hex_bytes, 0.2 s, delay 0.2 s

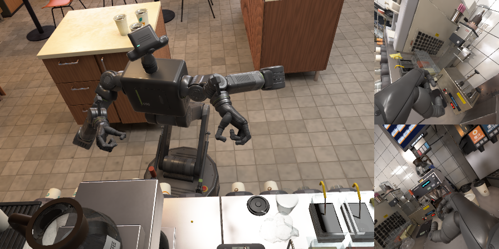R -348 801 727, 89 15 -44, -40 -23 -89, 16, tips 17 24 106, 17 68 108, 6 43 74, -10 40 66, -22 39 59. L 51 712 602, -34 39 -85, -94 -9 34, 16, tips 17 -25 106, 17 -69 107, 6 -43 74, -10 -40 66, -22 -39 60. Camera 1071, -8 71 70, 99 12 0

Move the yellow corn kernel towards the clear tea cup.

7A07B480B875707716DE481385980280080080080080080080080D8088008008007508849137586EF948DC77FE82681D7EB794834800800833800800825800800824
